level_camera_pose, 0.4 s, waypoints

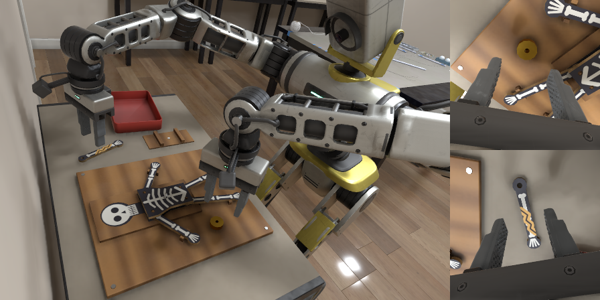R -233 434 569, 0 100 0, -79 0 62, 45. L 75 422 400, 0 100 1, -90 0 44, 55. Base. Camera 483, 11 59 80, 98 -18 0
R442608392500600500421500562045 L519605350500600501410500544055 B500500500

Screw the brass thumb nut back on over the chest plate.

L517617347500600500401500514042
